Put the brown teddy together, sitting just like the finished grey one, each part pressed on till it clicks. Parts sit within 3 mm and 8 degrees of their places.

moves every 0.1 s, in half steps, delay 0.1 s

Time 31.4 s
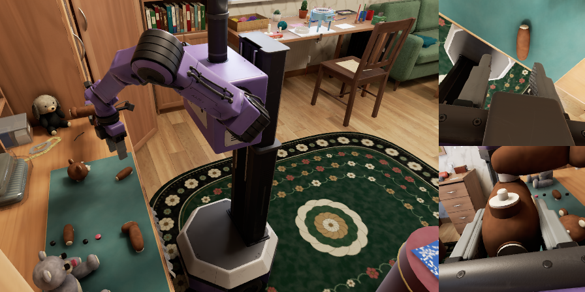C537 R394646483538500407407500462056e434624586 L418658445501600499427501568050e471557397

L503592549501476502500
L503564534501482502500
L501538518
hold
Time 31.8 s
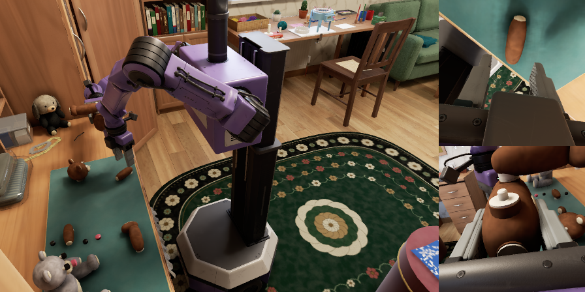C537 R393646485538500407407500462056e434623587 L419672452500600499419501558050e463563407

hold
hold
hold
L500510500
L500522500
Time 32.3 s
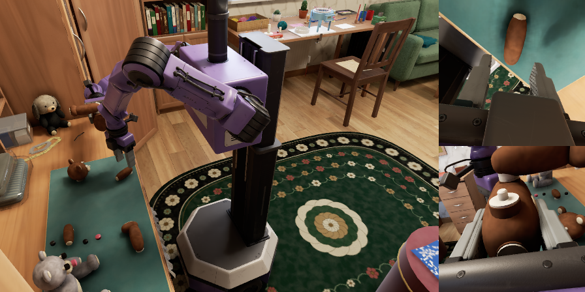C537 R393646485538500407407500462056e434623587 L419674453500600500418500557050e463564409

L500544500
L500560500
L500564500
L500556500e483526507
